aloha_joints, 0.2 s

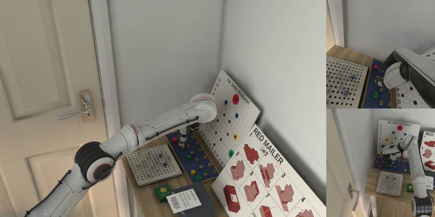R joints 20 43 49 8 93 -92, 763 -98 66, -10 10 -99, 73 68 -1, 7, tips 21 46 177, 22 87 179, 9 62 105, -14 58 93, -31 56 84. Torso joints 278. Base. Camera -246 -789 1169, 63 48 -61, 60 -80 -2
[0.341, 0.752, 0.856, 0.148, 1.623, -1.607, 0.05, 0.021, 0.046, 0.177, 0.022, 0.087, 0.179, 0.009, 0.062, 0.105, -0.014, 0.058, 0.093, -0.031, 0.056, 0.084, 0.278, 0.000, 0.000, 0.000]

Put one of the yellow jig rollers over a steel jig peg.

[0.341, 0.781, 0.840, 0.164, 1.580, -1.590, 0.05, 0.021, 0.046, 0.177, 0.022, 0.086, 0.179, 0.009, 0.062, 0.104, -0.015, 0.058, 0.093, -0.030, 0.056, 0.084, 0.278, 0.000, 0.000, 0.000]
